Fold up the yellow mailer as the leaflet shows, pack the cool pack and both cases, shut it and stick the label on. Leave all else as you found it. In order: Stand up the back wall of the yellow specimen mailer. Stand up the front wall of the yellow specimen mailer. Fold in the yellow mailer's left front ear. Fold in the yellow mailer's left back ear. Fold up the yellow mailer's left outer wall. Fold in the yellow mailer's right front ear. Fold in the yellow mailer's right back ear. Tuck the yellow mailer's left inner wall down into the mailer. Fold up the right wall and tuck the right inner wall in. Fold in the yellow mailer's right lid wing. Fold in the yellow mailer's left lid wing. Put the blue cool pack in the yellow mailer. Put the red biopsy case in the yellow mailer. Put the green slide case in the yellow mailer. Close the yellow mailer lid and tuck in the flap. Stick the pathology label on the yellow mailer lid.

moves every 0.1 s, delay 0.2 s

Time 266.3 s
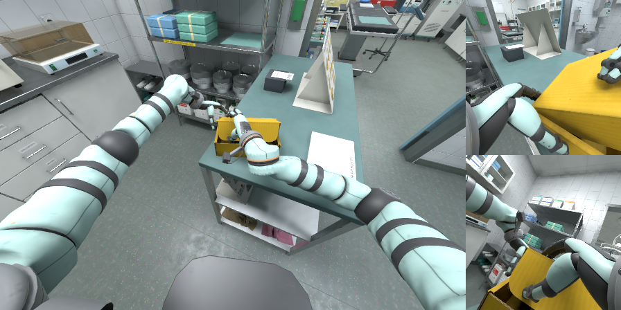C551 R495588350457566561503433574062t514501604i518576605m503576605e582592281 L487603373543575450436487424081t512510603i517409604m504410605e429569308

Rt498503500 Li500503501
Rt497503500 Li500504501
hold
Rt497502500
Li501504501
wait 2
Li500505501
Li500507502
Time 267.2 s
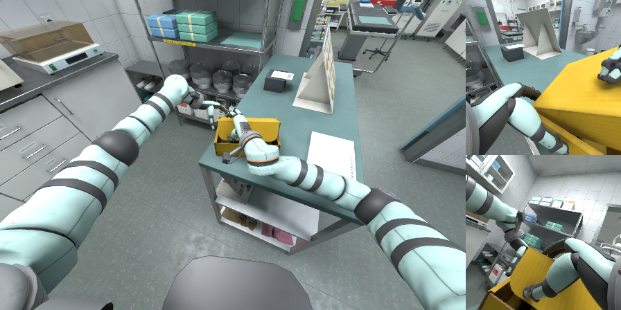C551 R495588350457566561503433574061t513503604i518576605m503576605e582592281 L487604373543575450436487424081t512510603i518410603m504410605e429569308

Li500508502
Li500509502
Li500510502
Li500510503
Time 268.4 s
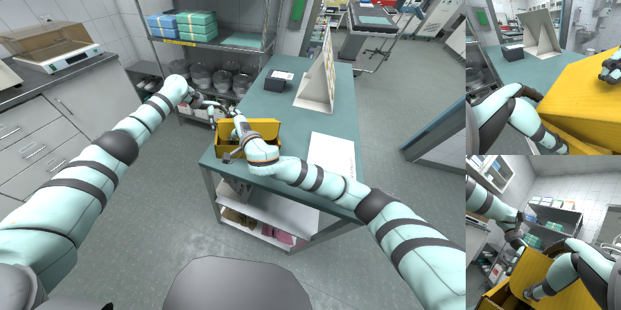C551 R495588350457566561503433575062t512502605i518576605m503576605e582592280 L487604373544575450436487424081t513510603i518420606m504410605e429569308

hold
Rt500503500
hold
hold
Li500505501
hold
hold
Li501505501
Li501504501
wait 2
Li500503500
hold
R500499501 Li501502500
R500501503 L500498495i501502500
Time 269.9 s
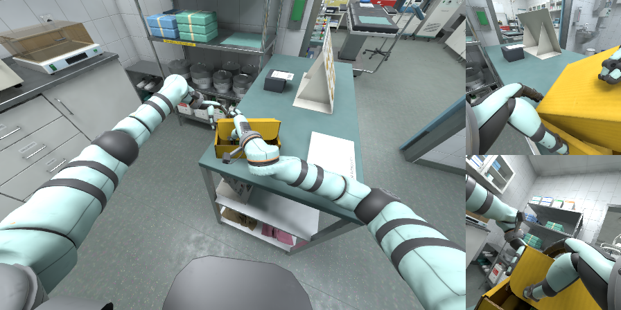C551 R495588350457566561503433574061t513502605i518576605m503576605e582592281 L487603373544575450436487424081t513510603i517420606m504410605e429569308

R500502504 L500498494
R500502505 L500498495
R501503505 L501499495
R501505503t499506500 L501499496i501508502
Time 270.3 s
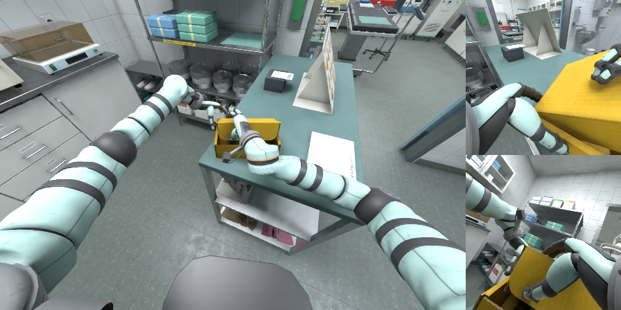C551 R495589351457567561503433575063t513500604i518576605m503576605e582592281 L487603372544575451436487424081t513510603i517416605m504410605e427570308

R501506501t498508501 Li502510502
R500506501499500500500t497509501e500499501 Li502512503
R500507502495500500500t496509501e499496504
R500506503491501500500t496510501e498493505
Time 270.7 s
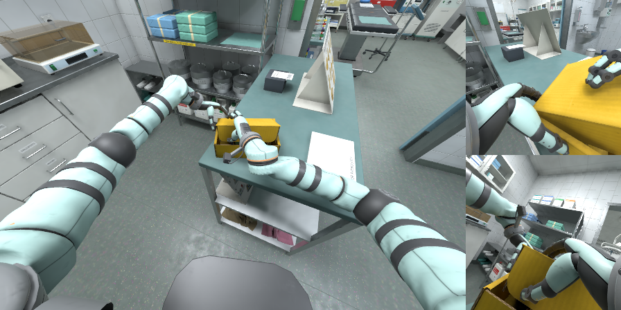C551 R495592352456567560503434575065t515498604i518576605m503576605e582592280 L487603372544575451436487424081t513510603i517414605m504410605e427570308

R500505504489501500500t496511501
R501502503490500501500t496512500
R501501503492500501500t496513500
Li503512502
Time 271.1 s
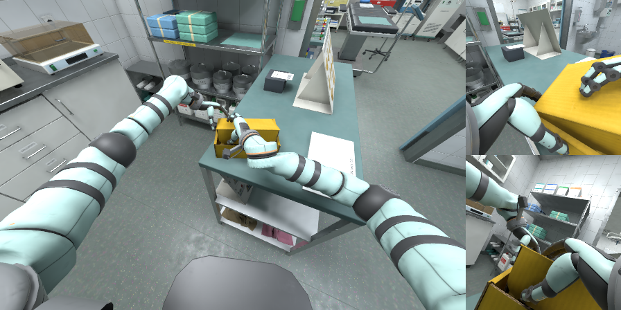C551 R495595353456575550503445584065t513498604i518576605m503576605e581590282 L487604372544575451436487424081t513510603i517414605m504410605e427570308

Rt496513501
hold
Rt496514501
Rt497515500
Rt497511501
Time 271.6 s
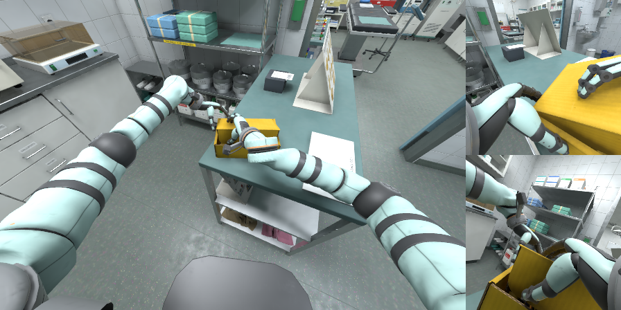C551 R495595353456577546503450587064t513499604i518576605m503576605e581589283 L487604372544575451436487424081t513510603i517414605m504410605e427570308

Rt499512501i500495500m500497500
R501499501t500518500i500490500m500495499
Rt501522500i500488500m500493499
Rt500518500i500494500m500496499
Rt499511501i500501500m500498500
Rt499508501i500503500m500500501
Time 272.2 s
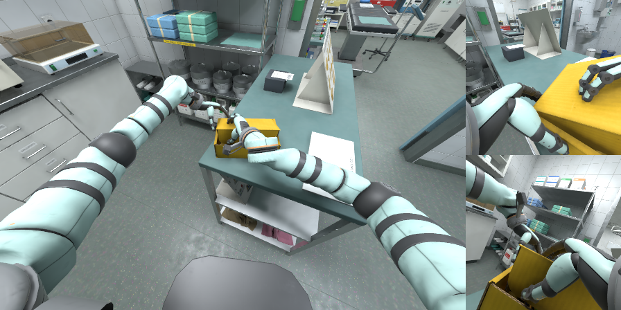C551 R495595353456577546503450587060t514499604i518569606m504574605e581589283 L487604372544575451437487424081t513510603i518414605m504410605e427570308

hold
Rt498507501i500502500
Ri500502500m500501500
hold
Rt499511501i500499500m500499499
hold
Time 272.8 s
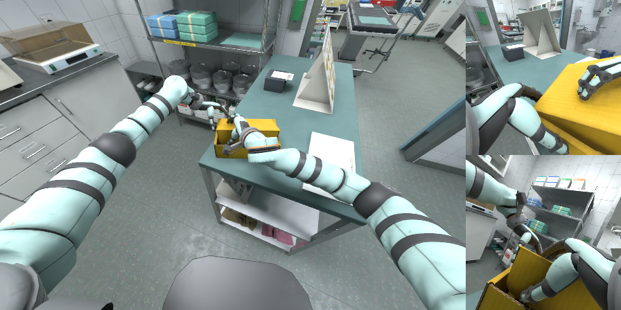C551 R495595353456577546503450587065t514496604i518573606m504575606e581589283 L487604372544575451436487424081t513510603i518415605m504410605e427570308

Rm500499500
Rt499506500i500504500m500502500
Rt499507500
Rt498509500m500502500
Rt498510500
Rt497510500
Rt497511500
hold
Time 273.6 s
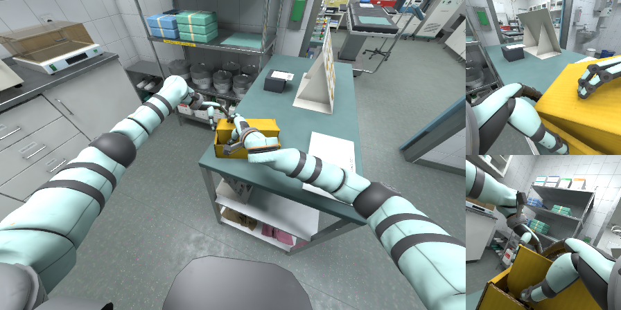C551 R495595353456577546503450587066t514498604i518576606m504576605e581589283 L487604372544575451436487424081t513510603i518415605m504410605e427570308

Rt496511500
Rt496512500
hold
Rt496513500 Li501512502
hold
Rt495513500
Rt495514500
hold
Rt495515500
hold
R501499501497500500500t495511501i500505499m500504500 L500499497
R501499499487500500500t495504502i500510499m500511500 L501499499i502512503
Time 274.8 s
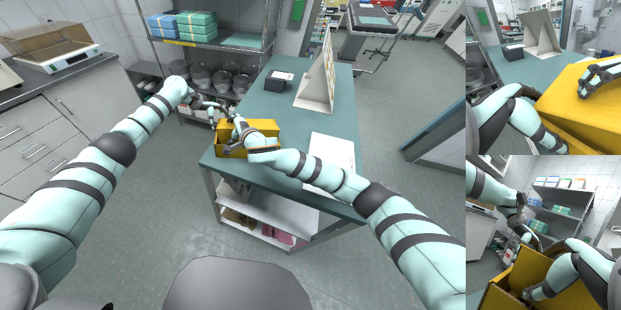C551 R495595353456577546504450587064t513500604i518576606m504577605e581589283 L487604372544575451436487424081t513510603i517414605m504410605e427570308

R501499496480500500500t495499501m500515500 L500498502
R501500495481500500500t496496500i500507499m500513499 L498497504
R500501495484500500500t498495498i500505499m500508499e498487509 L497494505
R500502495489500500500t499496499 L494489505i499503500
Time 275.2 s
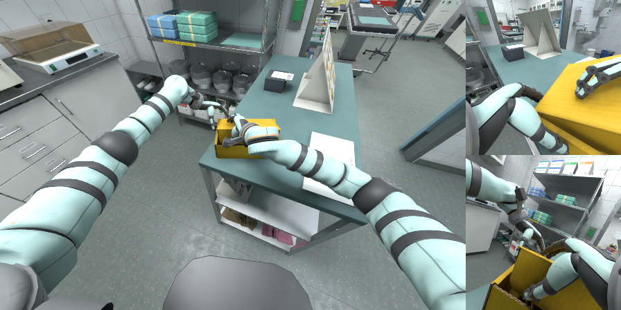C551 R495596352455584532504466594073t510500605i518585605m504587605e580586285 L487604373544575450436487424081t513510603i519419606m504410605e429569308

R500505495493500500500t503494499m499499501 L491483504i499495499
R500507495t504494499m498497501 L489476501i499488497
R500508495498500500500t504496499m498495501 L489471498i499487497
R500508495m498493502 L490470494
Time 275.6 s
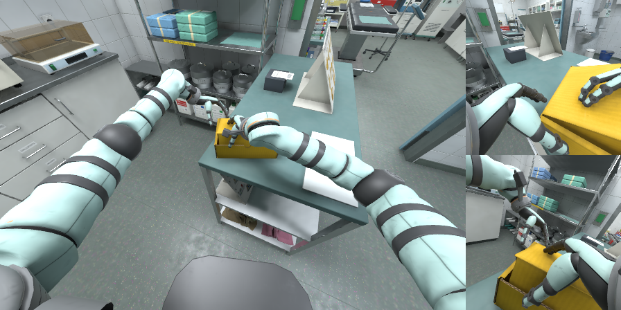C551 R495597349455588517504483598081t509493604i518590604m505597604e579582288 L484599376543575450436487425081t513510603i519424607m504410605e432565310

R500507496t501499500m498492502 L492474493
R500506497m498491502 L496485494i500498500
R500505498m498491501
Rm499491501
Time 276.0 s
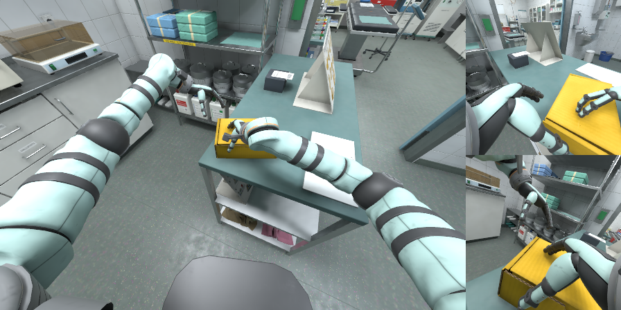C551 R495600348455588516504484599081t512489603i518590604m504595604e580584286 L480588375543575450436487424081t513510603i518412604m504410605e426561310

R500503499m498490502
Rm498489502
Rm498488503
Rm498487503
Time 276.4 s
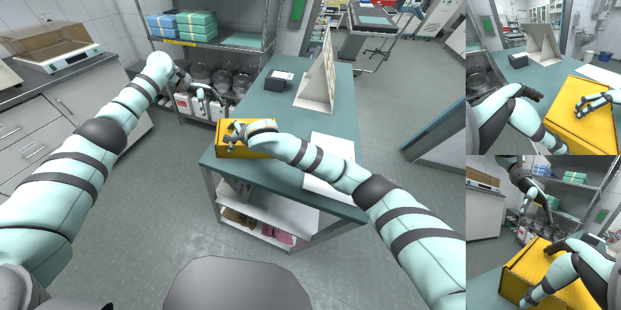C551 R495601348455588517504483598081t512489603i518590604m504594604e579585286 L480587375543575450436487425081t512510603i518412605m504410605e425561310

Rm498486503
Rm497485503
Rm497485503
Rm497484503
Rm497483502
hold
R500503498m497482502
hold
Rm497482502
Rm497481502
hold
Rm497481502
Rm497481502
Rm497481502
Rm497481502
Rm497481502
hold
hold
Rm497481501
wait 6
Rm497482502
hold
hold
hold
hold
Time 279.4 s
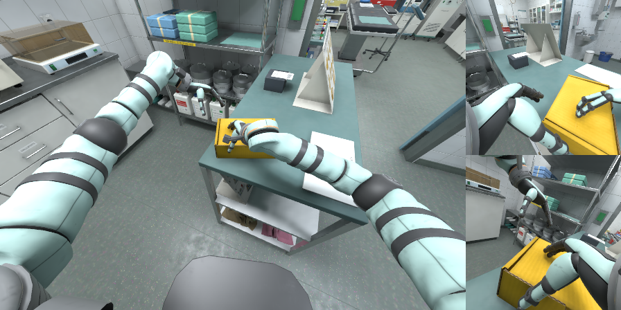C551 R495601348455588518504482598081t512489603i518590604m503589605e580585286 L480587375543575450436487425081t512510603i518412605m504410605e425561310

hold
hold
Rm497483501
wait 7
Rm497484501
hold
hold
hold
hold
hold
hold
Rm496484501
hold
hold
hold
Rm497485501
hold
hold
R504489499496501502500t500504502i500491502m499490501
R511474500494503504500t500510501i500485501m500488500
R526465502491507507500t500513501i500485501m502491499
R540465504487511511500i500488500m501489500 L501496496501499502500
R547474505486513513500t500508499i500488500m501488500e529484493 L506489485504497508500e480497495
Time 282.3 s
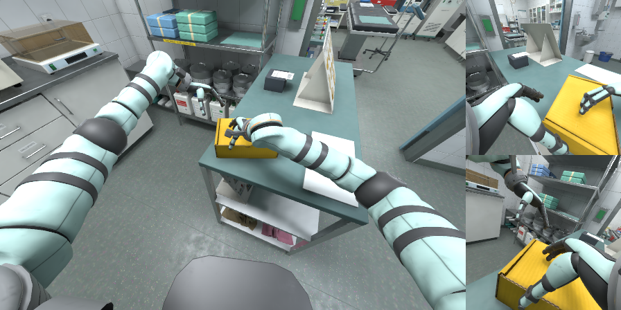C552 R497596348453587516506486599075t513492604i518581605m502579606e581582287 L480587375543575450436487425081t512510603i518412605m504410605e425561309

R550484505485514513500t500505499i500488500m500488500 L511482472508495515500
R551489505485514514500t500509500i500488500m500488500 L512481465511494518500
R552491506485514514500t500511500i500495500m500495500 L513482464511494519500
R552494507484514514500t500510500i500495500m500495500 L514486465511493519500
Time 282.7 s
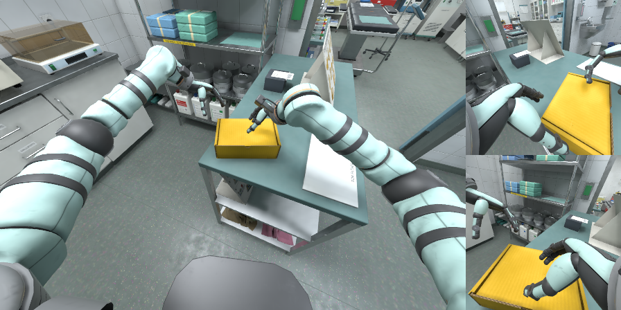C551 R516585350440580508525509596048t513505605i518565605m503566605e593576284 L482584369536583457441485421081t512510603i518412605m504410605e416559307

R553496507484515514500t500510500 L514491466511493519500
R553499506484515514500t501507499i499493499m500495499 L514494465511494519500
R552501506485515514500t500501500i500499500m500499500 L514496465510494519500
R552503505485515514500t500503500i500499500m500499500 L513497465510493519500
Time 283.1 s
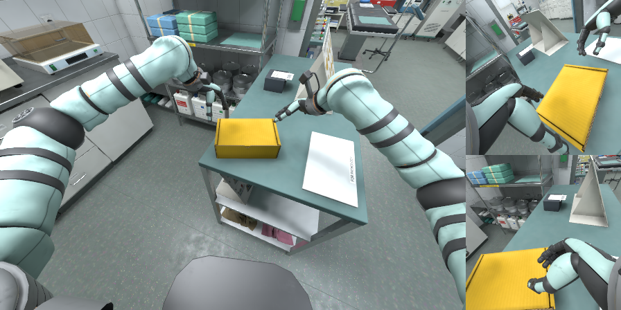C551 R538582354425566506540538583029t513516605i518558605m503558605e605573277 L486579355513596476454484412081t512510603i518412605m504410605e409550306

R551503505485514514500i500502500m500501500e510498490 L512497467510493518500
R551503505484514514500t500502500e507497494 L508498479507496512500
R548503505485514513500
R530501503491509508500
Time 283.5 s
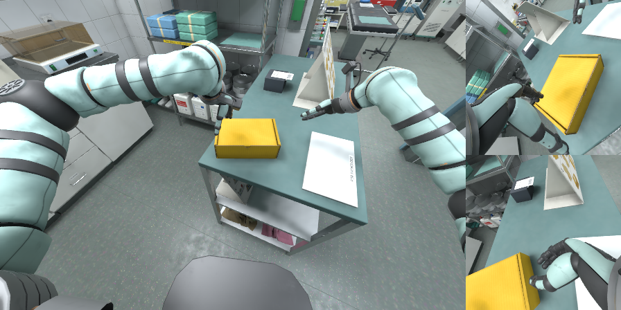C551 R561583357414550510544565562023t513521605i518556605m503557605e612571271 L491578341487599492467488406081t512510603i518412605m504410605e416538308

R509499501497503503500
R499498499
L499498498
hold
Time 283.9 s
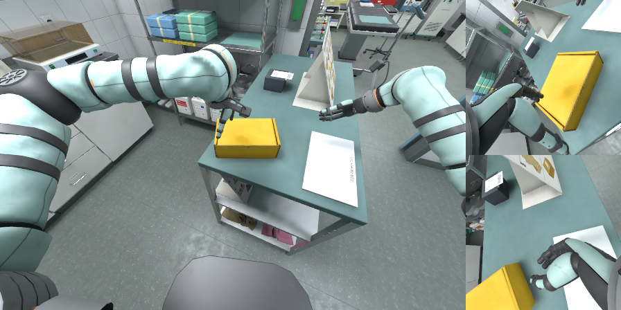C551 R575583358409539515541579545023t513521605i518557605m503557605e614569269 L492578339483598494469489406081t512510603i518412605m504410605e417536308

hold
L499499500
R497499500 L498499500
hold
